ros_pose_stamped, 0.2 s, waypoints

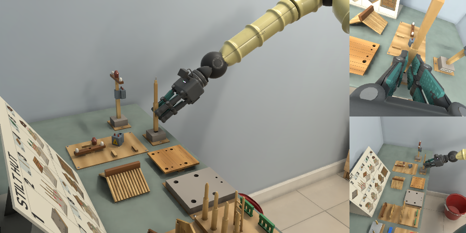R 745 -257 87, 58 59 -57, 71 -70 0, 11. Camera 435 655 519, 25 -87 -42, -96 -29 2
pose: {position: {x: 0.7449, y: -0.2572, z: 0.0872}, orientation: {x: -0.817, y: -0.342, z: -0.429, w: 0.179}}
gripper: {position: 0.0108}

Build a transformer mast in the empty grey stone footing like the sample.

pose: {position: {x: 0.7447, y: -0.2566, z: 0.0736}, orientation: {x: -0.820, y: -0.345, z: -0.422, w: 0.174}}
gripper: {position: 0.0000}
